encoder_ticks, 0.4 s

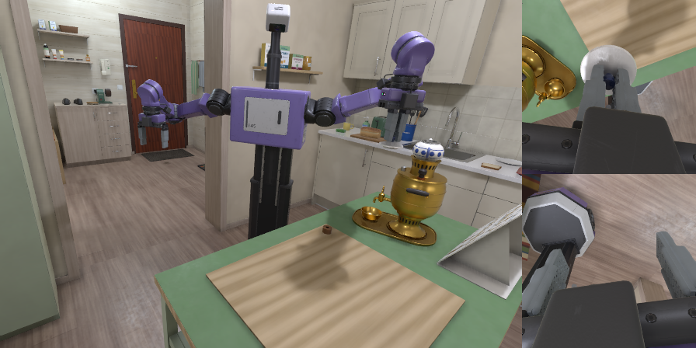R joints 141 114 56 131 -35 -147 82, 322 -429 283, 0 0 -100, 0 -100 0, 94. L joints 144 63 52 82 -22 -132 80, 494 448 447, 0 0 -100, 31 -95 0, 13. Torso joints 835. Base. Camera 1295 291 578, -91 -23 -34, -27 96 6
3653,3342,2682,3542,1647,371,2985,94,3683,2767,2639,2976,1802,545,2955,13,835,0,0,2048

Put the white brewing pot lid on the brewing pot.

3652,3344,2682,3543,1647,370,2984,94,3686,2767,2638,2978,1804,543,2957,0,835,0,0,2208
